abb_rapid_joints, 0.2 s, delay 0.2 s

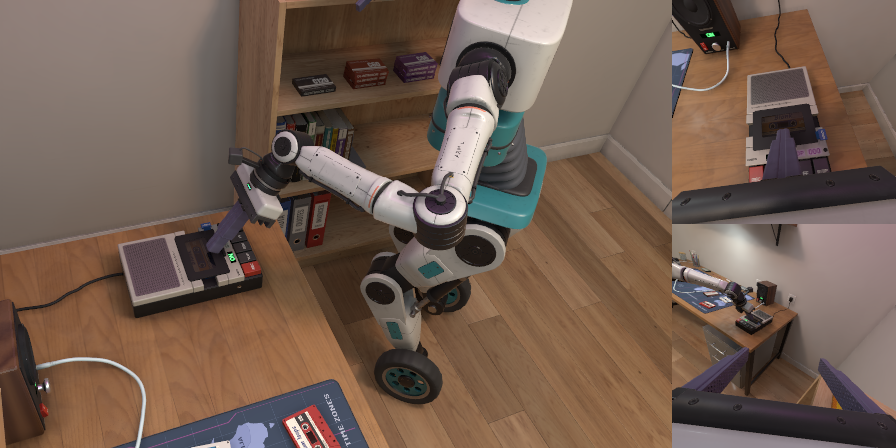R joints 84 55 -60 126 -84 51 -1, 431 -16 366, 34 81 -48, 94 -32 11, 128. L joints -34 76 24 114 -137 72 69, 418 573 75, 39 40 -83, 71 -70 0, 0. Torso joints 311. Camera 2 1323 1014, 17 -69 -70, -92 -36 13
T_ROB_R: MoveAbsJ [83.8,54.7,-60.5,126.1,-84.0,50.5,-1.1], vmax, fine, tool0;
T_ROB_R: g_MoveTo 128.0;
T_ROB_L: MoveAbsJ [-33.6,75.6,24.1,114.1,-136.8,71.8,69.3], vmax, fine, tool0;
T_ROB_L: g_MoveTo 0.0;
Set_torso [311.2];

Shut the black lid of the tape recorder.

T_ROB_L: MoveAbsJ [-33.7,74.5,27.9,115.7,-135.2,75.2,67.1], vmax, fine, tool0;
